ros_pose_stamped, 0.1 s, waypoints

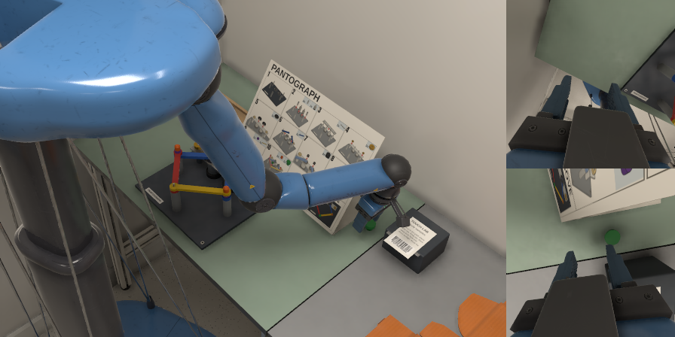R 407 -497 859, 7 20 -98, 93 -36 -1, 48. L 368 253 943, 0 0 -100, -1 -100 0, 60. Base. Camera -679 -744 2146, 62 33 -72, 47 -88 0
right_pose: {position: {x: 0.4066, y: -0.4974, z: 0.8590}, orientation: {x: -0.821, y: -0.561, z: -0.087, w: 0.063}}
right_gripper: {position: 0.0480}
left_pose: {position: {x: 0.3680, y: 0.2532, z: 0.9432}, orientation: {x: 1.000, y: -0.004, z: 0.000, w: 0.001}}
left_gripper: {position: 0.0599}
base: {forward: 0.0000, left: 0.0000, turn_left: 0.000}

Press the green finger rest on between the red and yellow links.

right_pose: {position: {x: 0.4205, y: -0.4994, z: 0.8542}, orientation: {x: -0.835, y: -0.540, z: -0.086, w: 0.055}}
left_pose: {position: {x: 0.3682, y: 0.2540, z: 0.9427}, orientation: {x: 1.000, y: -0.004, z: 0.000, w: 0.001}}
base: {forward: 0.0005, left: -0.0004, turn_left: 0.000}
